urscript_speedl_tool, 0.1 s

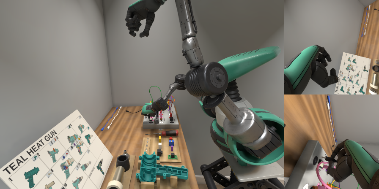R 26 458 1078, 16 68 71, -96 -7 28, 1, tips 17 34 106, 19 56 108, 6 45 63, -10 43 56, -22 42 51. L -19 -33 636, -36 92 -17, 66 12 -74, 13, tips 17 -27 107, 17 -66 107, 6 -44 75, -10 -40 66, -21 -39 59. Base. Camera 536, -1 27 96, 100 5 0

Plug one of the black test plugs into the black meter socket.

speedl(in_tool([-0.005, -0.013, 0.002, 0.03, -0.02, 0.00]), a=5) # right
rq_move(255) # right
set_thumb([0.000, 0.000, 0.000]) # right
set_index([0.000, 0.000, 0.000]) # right
set_middle([0.000, 0.000, 0.000]) # right
set_ring([0.000, 0.000, 0.000]) # right
set_little([0.000, 0.000, 0.000]) # right
speedl(in_tool([0.000, 0.000, 0.000, 0.00, 0.00, 0.00]), a=5) # left
rq_move(222) # left
set_thumb([0.000, 0.000, 0.000]) # left
set_index([0.000, 0.000, 0.000]) # left
set_middle([0.000, 0.000, 0.000]) # left
set_ring([0.000, 0.000, 0.000]) # left
set_little([0.000, 0.000, 0.000]) # left
set_base([0.000, 0.000, 0.00])
